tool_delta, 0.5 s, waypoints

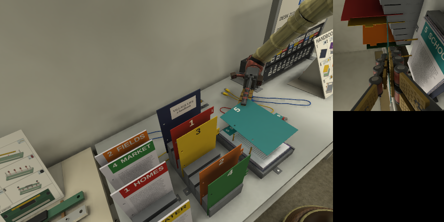R 248 473 542, -47 16 -87, 9 99 14, 0. Base. Camera 630, -10 65 75, 99 15 0

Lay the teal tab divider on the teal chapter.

R498540505504500508499 B500500500
